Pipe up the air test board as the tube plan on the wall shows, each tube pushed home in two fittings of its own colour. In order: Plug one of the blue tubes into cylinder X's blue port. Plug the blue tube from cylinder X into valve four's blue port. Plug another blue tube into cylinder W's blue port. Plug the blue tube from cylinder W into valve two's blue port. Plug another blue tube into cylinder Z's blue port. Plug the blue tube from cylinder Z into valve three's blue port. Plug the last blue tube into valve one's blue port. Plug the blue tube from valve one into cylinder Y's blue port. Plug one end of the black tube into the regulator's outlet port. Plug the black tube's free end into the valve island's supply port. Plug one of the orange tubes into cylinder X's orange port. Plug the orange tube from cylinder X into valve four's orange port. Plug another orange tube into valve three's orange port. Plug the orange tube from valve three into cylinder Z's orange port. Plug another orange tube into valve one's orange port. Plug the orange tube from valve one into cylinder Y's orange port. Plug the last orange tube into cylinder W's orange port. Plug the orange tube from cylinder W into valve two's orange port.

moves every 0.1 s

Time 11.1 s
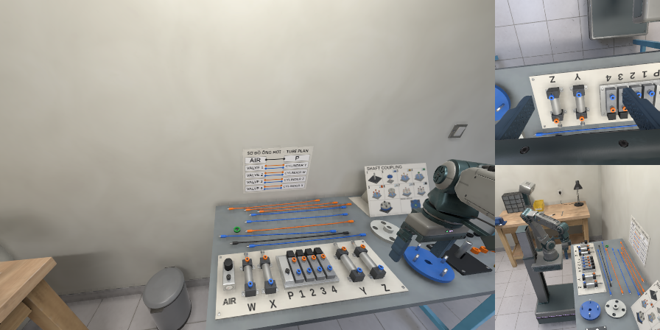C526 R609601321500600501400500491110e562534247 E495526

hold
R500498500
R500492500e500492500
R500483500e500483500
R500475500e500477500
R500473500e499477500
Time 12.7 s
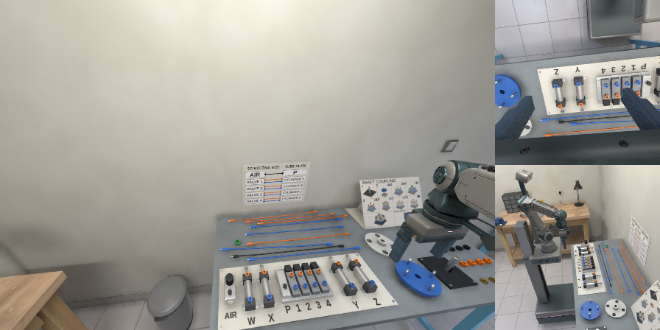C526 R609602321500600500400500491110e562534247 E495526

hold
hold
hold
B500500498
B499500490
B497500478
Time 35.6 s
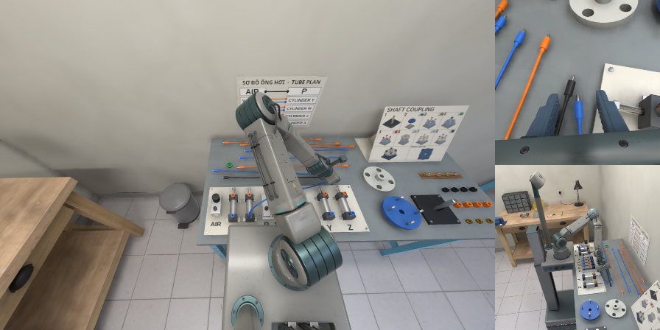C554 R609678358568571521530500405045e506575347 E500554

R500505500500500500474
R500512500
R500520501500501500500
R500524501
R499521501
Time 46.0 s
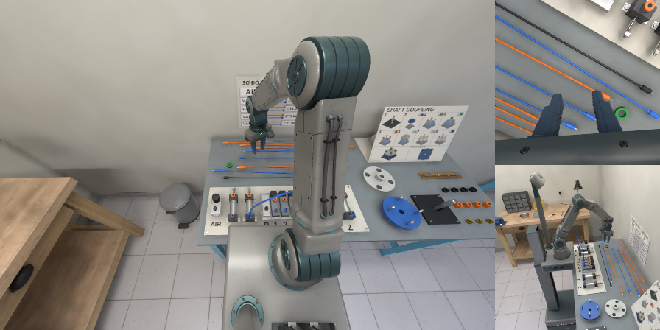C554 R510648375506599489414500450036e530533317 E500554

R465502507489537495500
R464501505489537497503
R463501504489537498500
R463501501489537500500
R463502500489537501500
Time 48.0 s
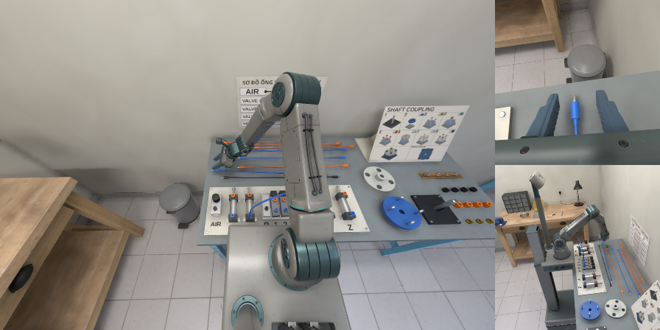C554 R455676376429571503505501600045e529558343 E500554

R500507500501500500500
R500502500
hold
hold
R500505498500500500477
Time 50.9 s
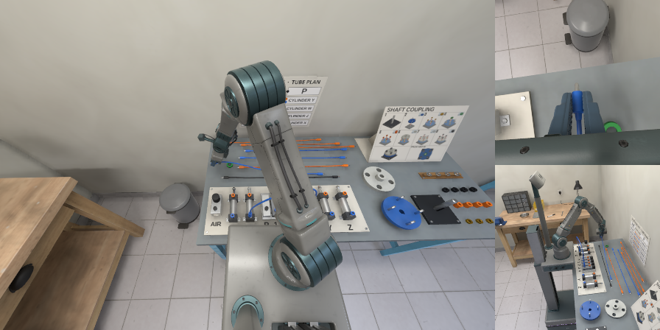C554 R456667371466594501505501600012e503544323 E500554

R505484486499501469500
R508485478498506472500
R511485467498514478500
R514489458497521482500
R515494455496524482500
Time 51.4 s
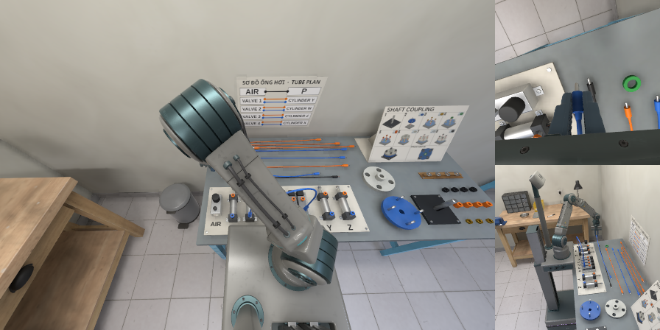C554 R460661356504600498525500597012e483542299 E500554

R514500457494523480500
R513502461491521478500
R513502463489520478500
R512502464487520478500
R513502463486520480500
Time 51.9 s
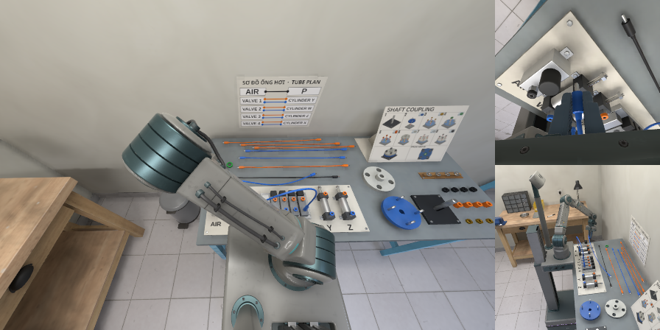C554 R467661337535590475558500581012e471549290 E500554

R515502464484519481500
R518503462484520483500
R523505458485521486500
R526506456489517490500
R527507458494509495500
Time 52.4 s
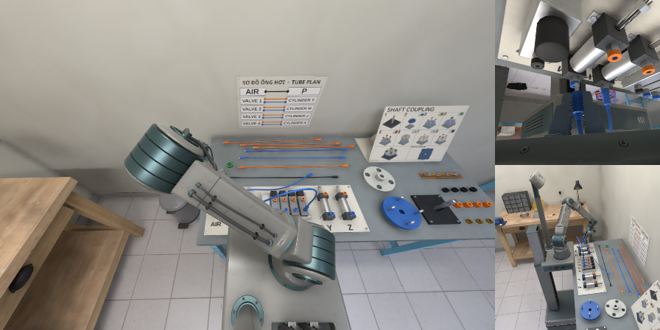C554 R478663317541571444581500559012e466556293 E500554

R522506466
R515504477
R509502489
R504501496
hold
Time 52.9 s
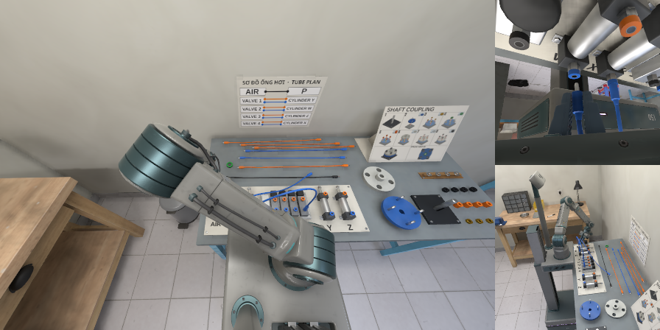C554 R483665308542571443581500558012e467553290 E500554

hold
hold
R500502499499500500500
R500504498498501499500
R500505498
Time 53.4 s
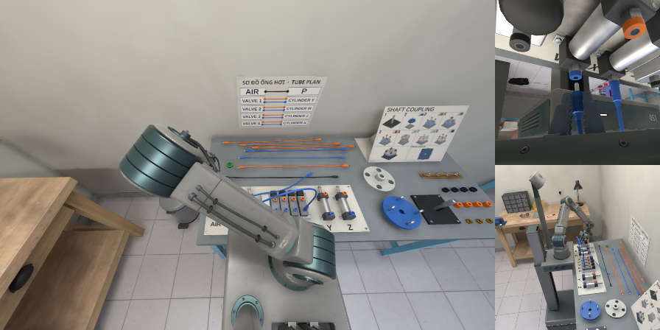C554 R483666308542569441581500558012e466554290 E500554

R500505499499500499500
R500504499
R500504500
R500505500
R501506500
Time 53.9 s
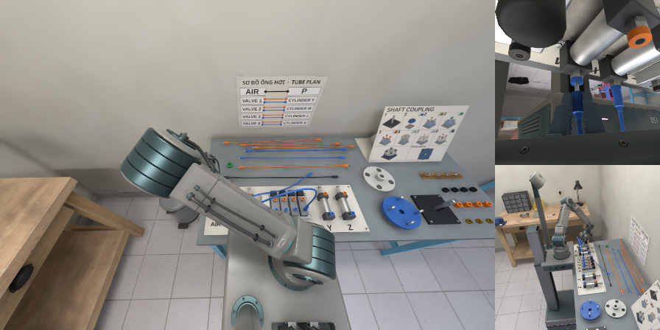C554 R483668308542569441581500558012e465556291 E500554

R501507500
R500508500
R500511500
R500513500
R500514500
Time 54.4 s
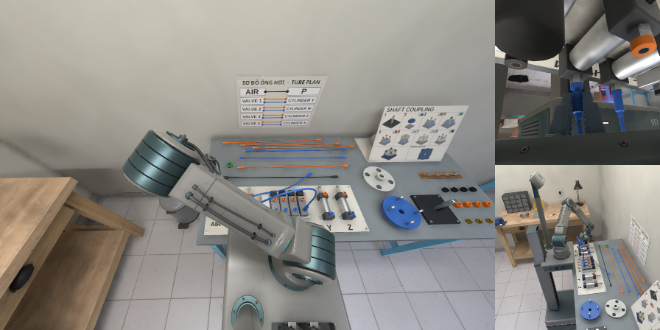C554 R483671308543567440581500558012e463559293 E500554

R501515499
R501515499
R500512499
R500507500
R500503500
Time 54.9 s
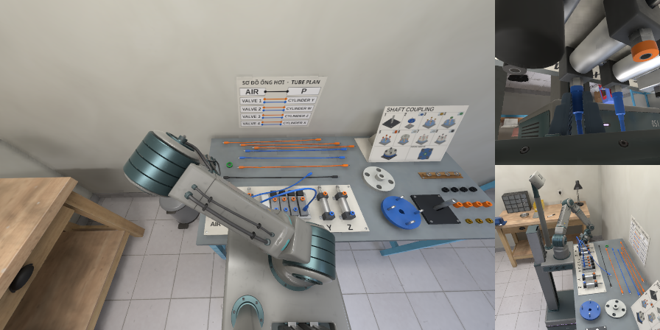C554 R483671307543567440581500558012e462560293 E500554

R499501501
R499499501
R499498501
hold
hold
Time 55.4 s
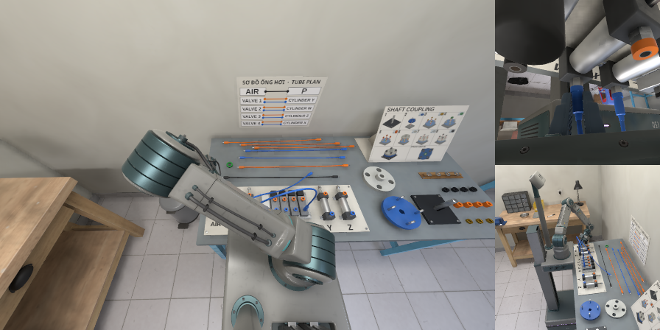C554 R484671307542569441581500558012e463558292 E500554

R499498502500500500512
hold
hold
hold
R498499502
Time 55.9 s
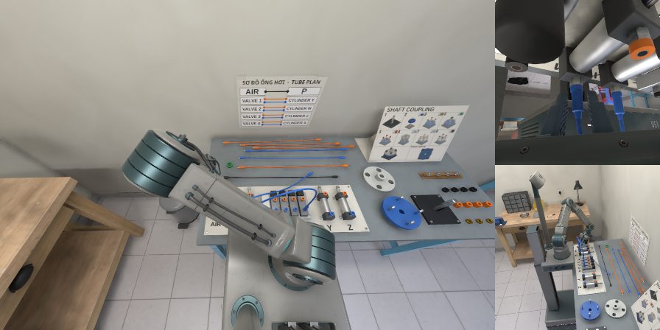C554 R483671308542569441581500558024e463558292 E500554

R494497507
R489490516
R482481526
R479467532502500501503
R479452534504500503500
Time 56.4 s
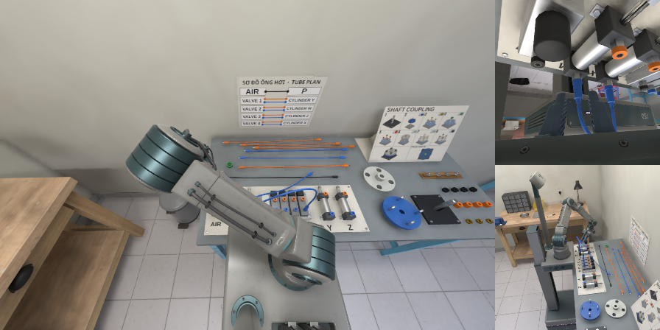C554 R476661319542570442581500558027e465557294 E500554

R489449535507492506500
R504459538509479509500
R516475537509468510500
R523489533507463509500
R526498528505461508503
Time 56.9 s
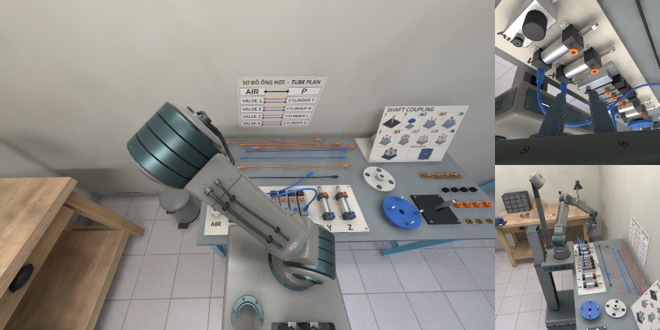C554 R480646336549583472549501587027e475544289 E500554

R526501526504461507500
R526502526503461508500
R526502525501461508500
R526502525500460508500
R526501525499460508500
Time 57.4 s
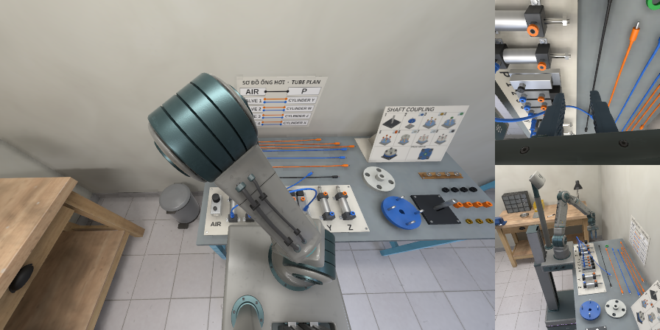C554 R493647349543590507483501598030e488534286 E500554

R527501525498460507503
R528501525498461506500
R527501526498461504500
R527501525497460503500
R528502524498460501500
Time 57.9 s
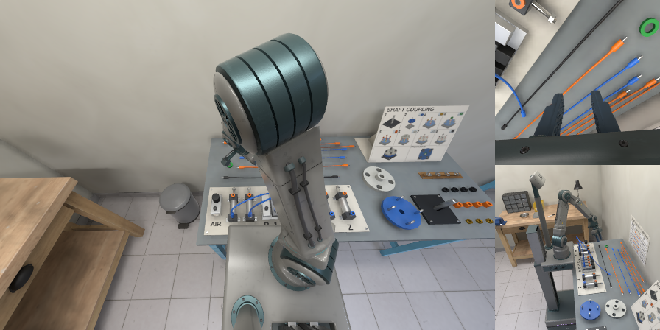C554 R506648362523594526424500565033e505526290 E500554

R530502523499460501500
R528501520499462500503
R526501517500465500500e533495513
R524502513500469500500e532497512
R522502511500471500500e534498511
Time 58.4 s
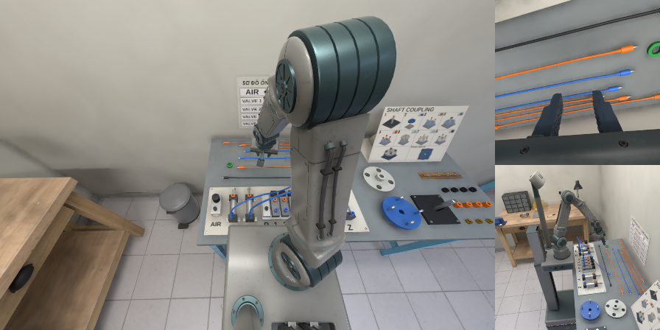C554 R519649370503594534401500510036e522524297 E500554

R522501509499473500500e536500510
R522501508499474500500e537501510
R521501507500474500503e538502509
R522501507500473500500e539503509
R524501506500472500500e537505508
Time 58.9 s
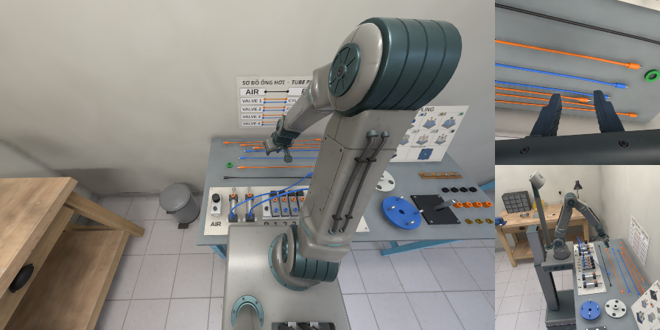C554 R529649374488594532406500466039e540524301 E500554

R527501505498469499500
R531502504495464496500
R533501503491462492500
R534502501488463488500
R532501499488466484503
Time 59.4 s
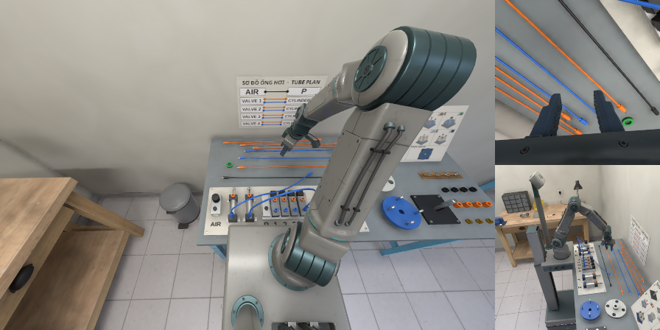C554 R544650376486599510443500418039e553529307 E500554

R531501498488467480500
R530500497490468478500
R530500496493469476500
R530499495496469475500
R530499494498468475500
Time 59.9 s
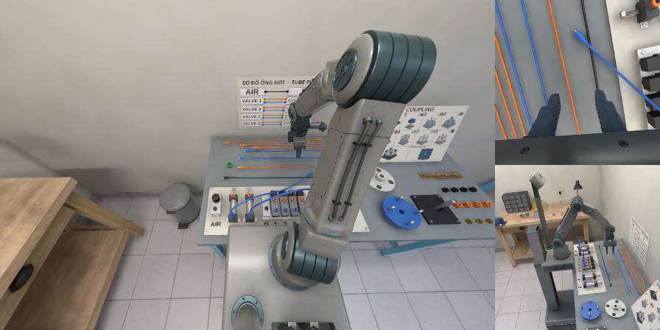C554 R560650374523597499495500400042e548530313 E500554

R530500494501468474500
R530501495504469474503
R526502495506473477500
R521503496506479481500e475500500
R519505496506483484500
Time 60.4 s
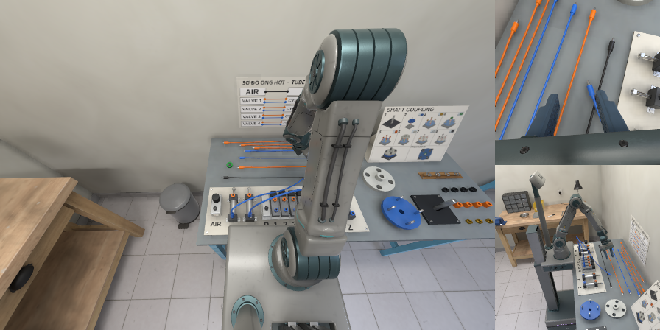C554 R573651372554581523539500408045e537529311 E500554

R520511496506485486500
R525525494505487489500e503516526
R528540494504490493500e523526540
R521549496503494496500e529534547
R510551498e523539546
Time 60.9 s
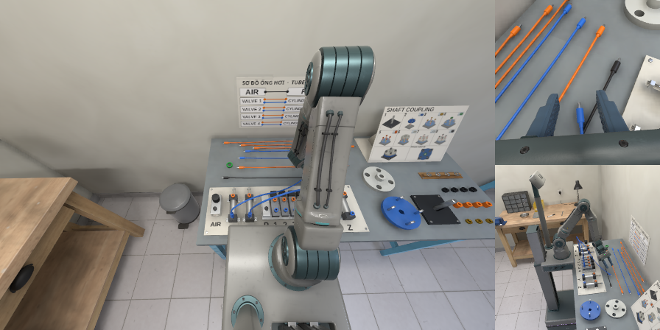C554 R584668368560571538554499416045e540539325 E500554

R502541500501499500500e512534535
R500528501
R500513500
hold
hold
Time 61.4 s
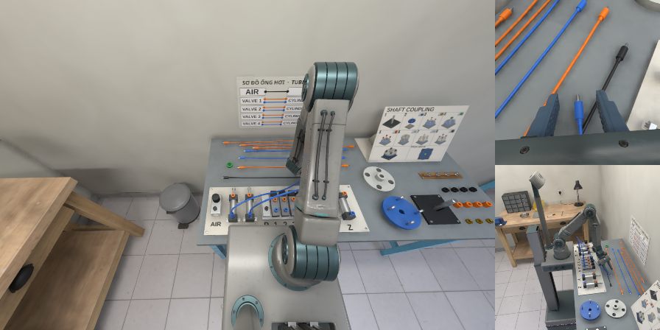C554 R584678369559571538554500416045e544549336 E500554

hold
hold
R503505502500500500476
R506510504
R508518506
R508521506500499500500
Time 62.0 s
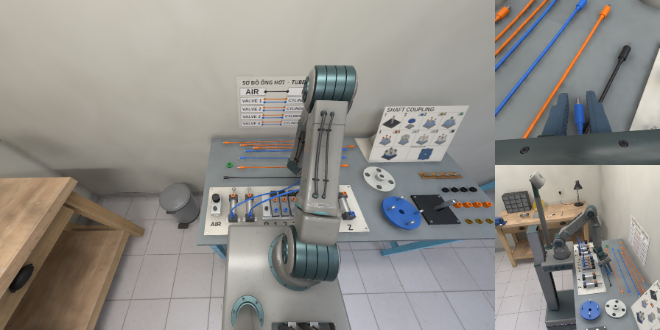C554 R586681370559571538554500416021e545552339 E500554

R505520504
R502515501500500500505
R501508499
R501502498500500500506
R502500497
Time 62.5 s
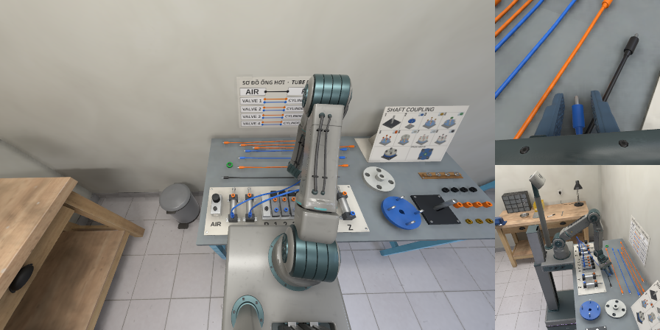C554 R588688371559571538555500416032e548558343 E500554

R502500497500500500489
R497500498
R492501499
R489501498
R490501496
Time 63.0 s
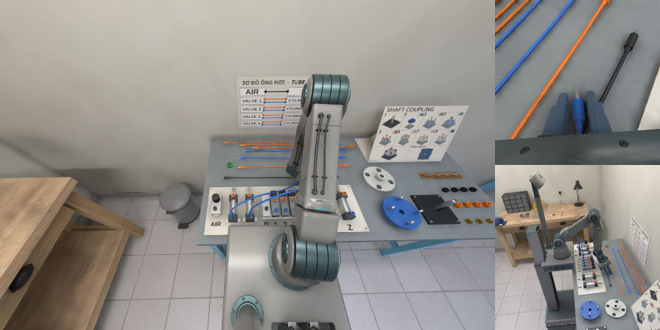C554 R586688370559571538555500416021e547559343 E500554

hold
hold
R500500500
hold
hold
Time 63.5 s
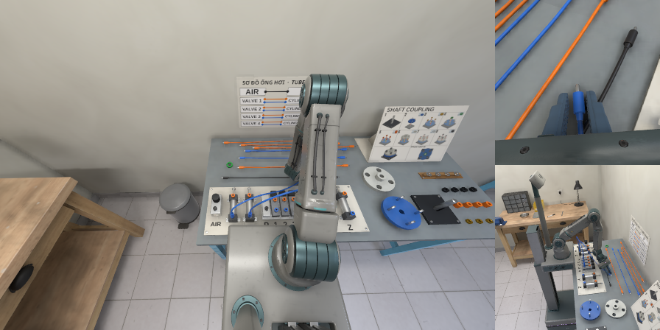C554 R584688369559571538555500416021e546558343 E500554

hold
R500501500
hold
hold
R500501500500500500479
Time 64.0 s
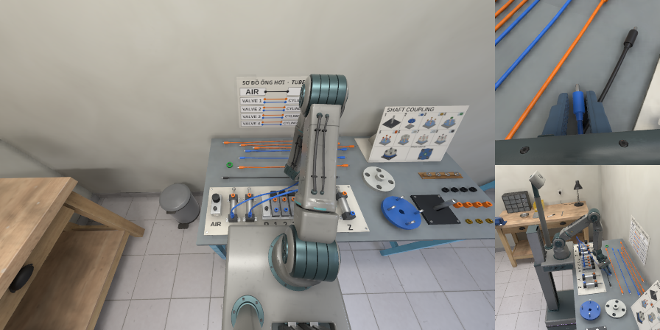C554 R584688369559571538555500416021e546559343 E500554

hold
hold
R500501500
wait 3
R500499500
R500496500
R500491500
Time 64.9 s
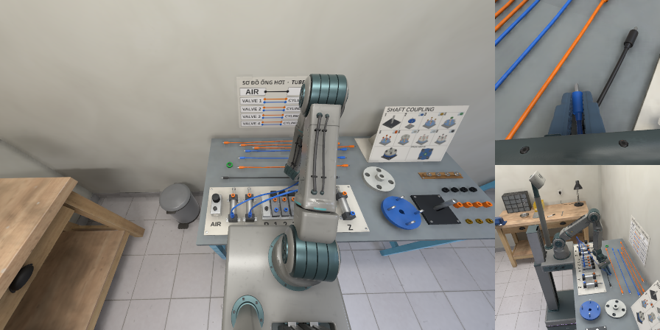C554 R584688369559571538555499416012e546558343 E500554

R499486502
R495479513
R491473522499502501500
R493470520497506505500
R496470510495510509500e478472475
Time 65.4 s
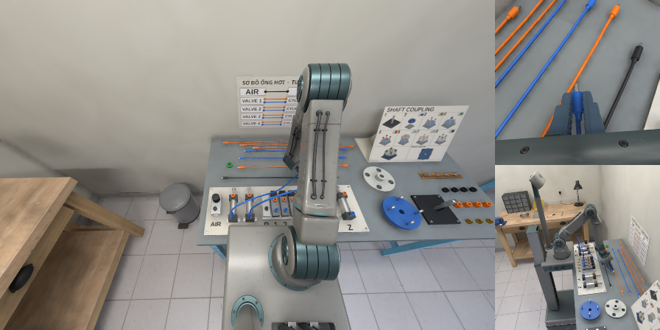C554 R582679374559572537553499415012e541549336 E500554

R499471505494512511500e483474474
R497473503494512512500e501476474
R496477499494513515500e527479474
R497479494494514517500e541481474
R491483487492512521500e546484471
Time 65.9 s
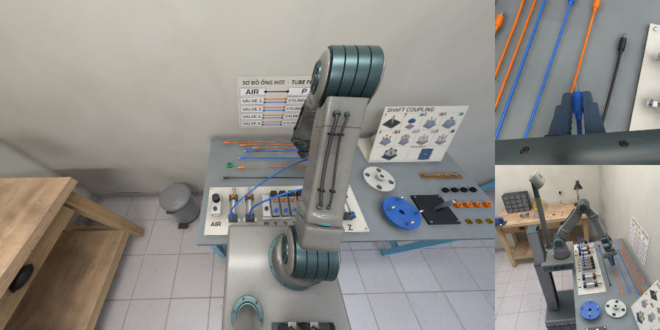C554 R580664376546587516533501405012e545537323 E500554

R483486480491508525500e547486468
R477492475491497526500e545490467
R476497472491487524500e542494471
R477502472491479521500
R478502474490476518500
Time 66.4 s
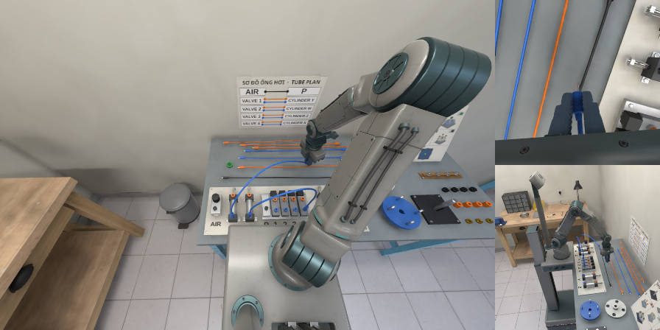C554 R571660367512599505537500407012e565532308 E500554

R479503476490474516500
R480503476489473515500
R479502476487474515500
R479502475485475514500e531519504
R477502472483477514500e528522509
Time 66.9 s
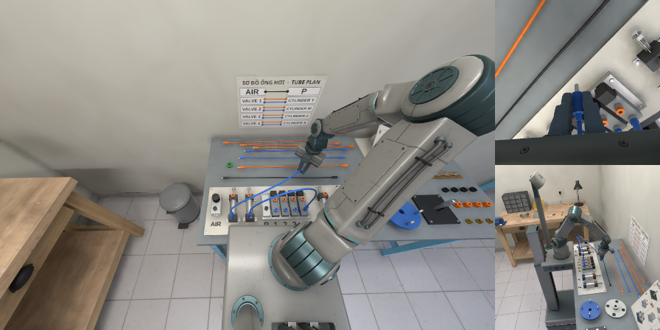C554 R560661354486597483576500435012e580538306 E500554

R476502469481480514500e523523515
R475502466478482513500e516525522
R476502464477482512500
R477504458477482510500
R478505453479483508500
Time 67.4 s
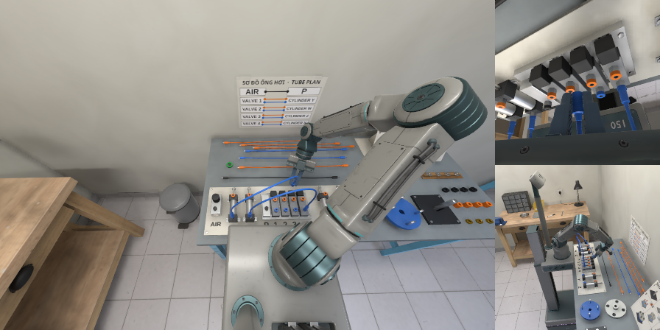C554 R549661338478582448592500461012e589550316 E500554

R481507451485488504500
R485507454493494502500
R490505463
R494503475500500500500
R497502489
